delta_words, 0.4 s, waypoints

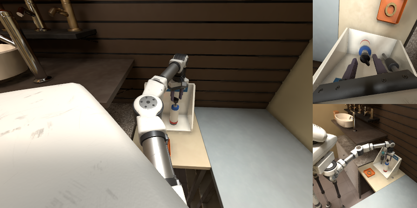R 120 417 630, 0 100 1, -92 1 -39, 45. Base. Head 50 36. Camera 1495, 0 59 81, 100 0 0

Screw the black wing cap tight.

R right 0 ccw 27 B500500500 E499500
